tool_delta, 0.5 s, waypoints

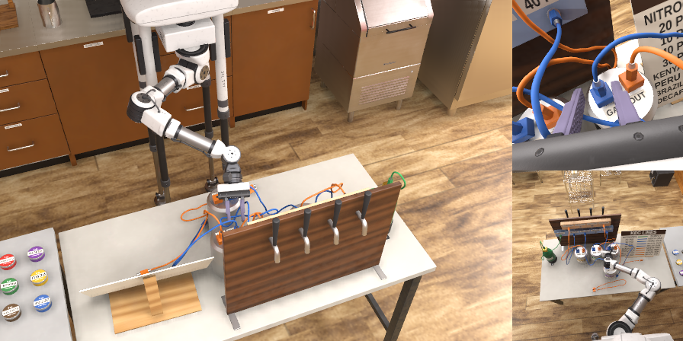R -54 1474 1232, 10 54 -83, -99 3 -10, 36. Base. Camera 2450, 1 71 71, 100 -1 0

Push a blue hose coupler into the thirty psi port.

R517539377537461503501 B500500500
